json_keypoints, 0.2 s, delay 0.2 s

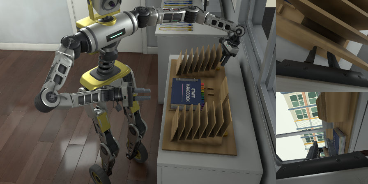R 373 -45 1021, 70 71 -1, 6 -7 -100, 30. L 393 529 940, -22 -31 -93, -81 58 0, 36. Base. Camera 1175 -778 1894, -60 51 -62, 67 74 -5
{"right": {"points": [289.0, -130.3, 1021.6, 371.8, -43.1, 1045.4, 374.6, -46.5, 995.7]}, "left": {"points": [418.9, 565.8, 1050.8, 369.9, 545.1, 939.7, 415.2, 512.6, 939.8]}, "base": [0.0, 0.0, 0.000]}

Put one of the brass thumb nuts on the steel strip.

{"right": {"points": [289.1, -130.1, 1021.7, 371.9, -42.9, 1045.5, 374.8, -46.3, 995.8]}, "left": {"points": [410.3, 554.2, 1017.5, 361.4, 533.4, 906.4, 406.7, 501.0, 906.5]}}
